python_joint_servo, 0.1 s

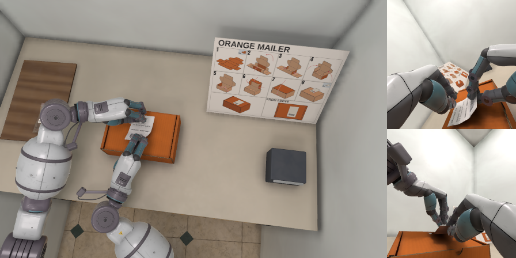R joints 43 8 -48 105 -67 -73 91, 756 33 1005, 88 -8 -46, 38 -46 80, 0, tips 21 53 152, 30 66 154, 6 65 154. L joints 60 14 -14 82 79 -71 -50, 833 35 1018, 19 -53 -83, -31 77 -56, 0, tips 21 -50 153, 30 -64 154, 6 -63 154. Torso joints 497. Base. Camera 533 -183 1895, 31 4 -95, 12 -99 0
right.servo_j([0.744, 0.137, -0.845, 1.825, -1.170, -1.268, 1.584])
right.gripper.move(0.000)
right.move_thumb(0.021, 0.053, 0.152)
right.move_index(0.030, 0.066, 0.154)
right.move_middle(0.006, 0.065, 0.154)
left.servo_j([1.041, 0.253, -0.237, 1.434, 1.371, -1.247, -0.877])
left.gripper.move(0.000)
left.move_thumb(0.021, -0.050, 0.153)
left.move_index(0.030, -0.064, 0.154)
left.move_middle(0.006, -0.063, 0.154)
torso.move(0.497)
base.move(0.000, 0.000, 0.000)

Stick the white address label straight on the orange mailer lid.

right.servo_j([0.744, 0.137, -0.844, 1.824, -1.170, -1.269, 1.584])
right.move_thumb(0.023, 0.065, 0.147)
right.move_index(0.029, 0.054, 0.149)
right.move_middle(0.006, 0.063, 0.152)
left.servo_j([1.022, 0.247, -0.240, 1.436, 1.368, -1.235, -0.890])
left.move_thumb(0.021, -0.050, 0.152)
left.move_index(0.030, -0.063, 0.154)
left.move_middle(0.006, -0.062, 0.154)
